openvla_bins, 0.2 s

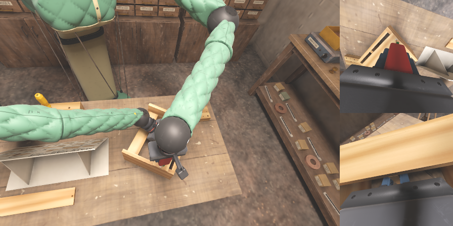R 5 144 840, 68 60 42, -36 78 -52, 16. L -20 157 584, -13 50 86, -97 12 -21, 42. Base. Camera 868, 13 -51 -85

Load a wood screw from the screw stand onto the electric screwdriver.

128 128 128 128 128 128 1 129 125 123 128 128 128 74 128 128 128
